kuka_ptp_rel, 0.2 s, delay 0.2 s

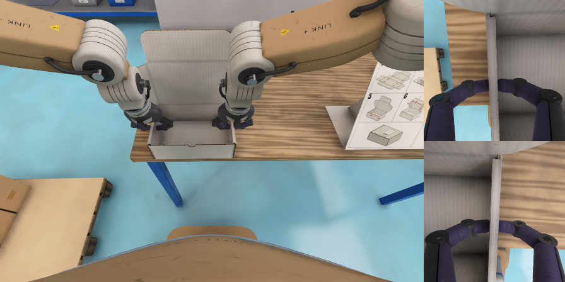R joints 104 -4 -119 85 -62 0 -92, 444 -61 58, 25 0 -97, 2 -100 1, 4, tips 0 -12 129, 0 9 130. L joints 105 18 -119 103 -62 -8 -95, 438 175 58, 26 1 -97, 2 -100 0, 5, tips 0 10 129, 0 -11 130. Torso joints 478. Base. Head 0 57. Camera 94 1 533, 54 0 -84, 0 -100 0

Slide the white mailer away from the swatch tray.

R: PTP_REL {A1 -1.30, A2 -3.84, A3 -0.85, A4 -6.02, A5 0.23, A6 1.76, A7 -1.38}
R: GRIP(0.0)
L: PTP_REL {A1 -0.26, A2 2.45, A3 -0.93, A4 -0.83, A5 1.11, A6 0.01, A7 -3.30}
L: GRIP(0.0)
